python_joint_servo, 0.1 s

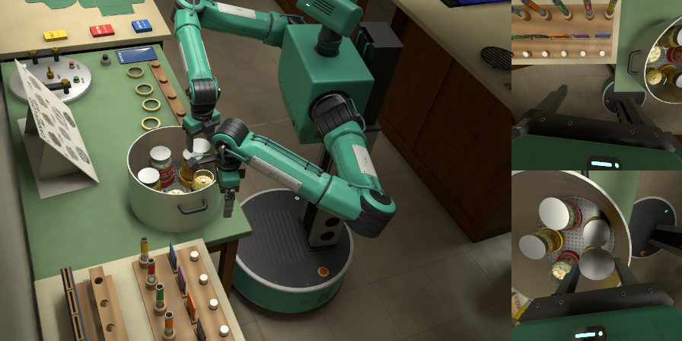R joints 104 3 -97 98 -77 82 -24, 463 117 224, 0 -1 -100, -89 -46 1, 67. L joints 142 76 -123 113 107 -103 35, 455 445 344, 0 0 -100, -1 -100 0, 110. Torso joints 587. Base. Camera 698 1337 1392, -24 -66 -71, -97 22 12
right.servo_j([1.821, 0.052, -1.701, 1.707, -1.336, 1.432, -0.427])
right.gripper.move(0.067)
left.servo_j([2.487, 1.334, -2.144, 1.978, 1.874, -1.789, 0.607])
left.gripper.move(0.110)
torso.move(0.587)
base.move(0.000, 0.000, 0.000)

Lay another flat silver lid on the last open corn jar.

right.servo_j([1.777, -0.070, -1.718, 1.601, -1.372, 1.404, -0.447])
right.gripper.move(0.063)
left.servo_j([2.486, 1.332, -2.144, 1.977, 1.875, -1.788, 0.608])
